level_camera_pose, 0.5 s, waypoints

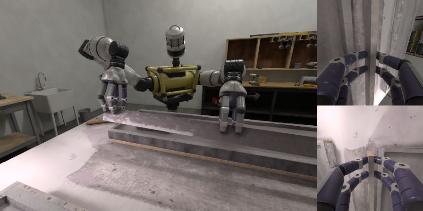R -272 272 824, -14 95 -29, 33 32 89, 12, tips 29 -16 233, 29 22 235, -29 22 235, -29 -16 233. L 298 312 601, -26 74 -62, -24 -67 -70, 15, tips 30 20 231, 29 -20 232, -29 -20 232, -29 19 233. Camera 488, -1 30 95, 100 3 0
R432568456486595471533532589012t500500500i500500500m500500500r500500500 L574578400474574438476433430015t500500500i500500500m500500500r500500500

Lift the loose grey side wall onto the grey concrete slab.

R432567472492598480535522591000t500523489i500461481m500460480r500534482 L575571417480584449470445422000t500485493i500529486m500530486r500466483
